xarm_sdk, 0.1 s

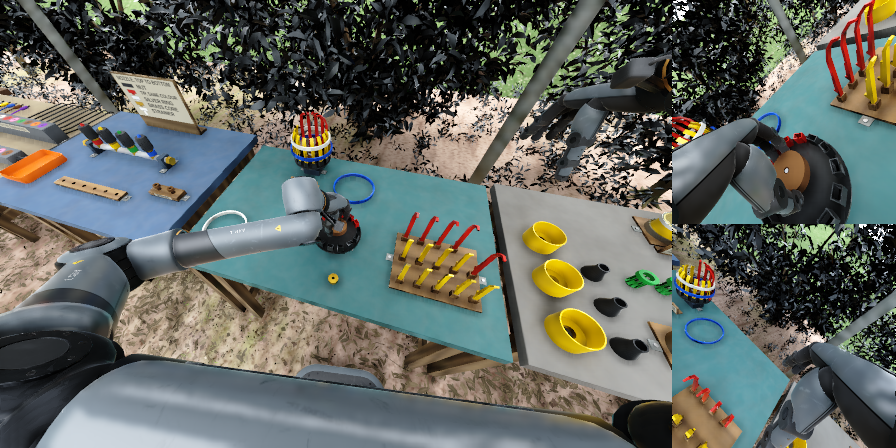R 511 -327 380, 0 0 -100, 100 0 0, 96, tips 17 -13 122, 29 106 123, 6 107 125, -18 107 121. L 520 51 98, 0 -1 -100, -90 44 0, 50, tips 17 -13 123, 27 -80 124, 6 -79 124, -14 -43 57. Base. Camera 124 8 618, 60 7 -79, 11 -99 0
right.set_servo_cartesian([510.8, -327.4, 379.9, -180.0, -0.1, 89.9])
right.set_gripper_position(850)
right.move_thumb(16.8, -12.7, 121.9)
right.move_index(29.1, 106.0, 123.5)
right.move_middle(5.6, 107.0, 124.6)
right.move_ring(-18.0, 106.8, 121.1)
left.set_servo_cartesian([520.5, 51.4, 98.2, 180.0, -0.4, -116.0])
left.set_gripper_position(445)
left.move_thumb(17.2, -12.8, 123.2)
left.move_index(26.6, -80.4, 124.5)
left.move_middle(5.6, -78.7, 124.3)
left.move_ring(-13.6, -43.1, 56.7)
base.move(0.0, 0.0, 0.0)

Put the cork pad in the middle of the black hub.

right.set_servo_cartesian([510.7, -327.3, 380.0, -180.0, -0.1, 89.9])
left.set_servo_cartesian([520.6, 51.3, 92.0, 180.0, -0.4, -116.0])
left.set_gripper_position(313)
left.move_thumb(17.5, -22.4, 122.6)
left.move_index(26.6, -75.0, 125.0)
left.move_middle(5.6, -76.4, 123.9)
left.move_ring(-13.4, -42.7, 56.7)
